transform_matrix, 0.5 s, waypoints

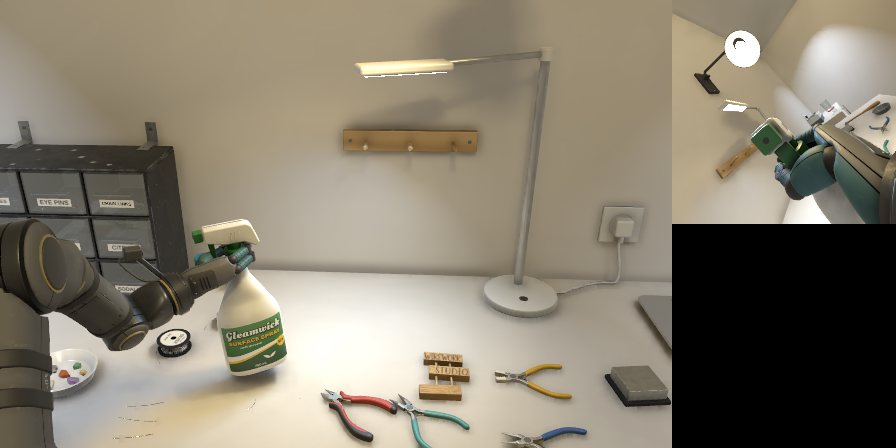R 492 374 247, 80 60 8, 58 -80 16, 0, tips 14 41 97, 16 55 102, 3 47 101. Camera 55 -414 679, 58 70 -41, 77 -64 -1
matrix: -0.160 0.584 0.796 0.492 0.081 -0.796 0.600 0.374 0.984 0.161 0.080 0.247; gripper: 0.000; thumb: 0.014 0.041 0.097; index: 0.016 0.055 0.102; middle: 0.003 0.047 0.101

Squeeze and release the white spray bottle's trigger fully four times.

matrix: -0.160 0.584 0.796 0.492 0.089 -0.794 0.601 0.374 0.983 0.167 0.075 0.249; thumb: 0.014 0.039 0.098; index: 0.015 0.056 0.102; middle: 0.003 0.047 0.102
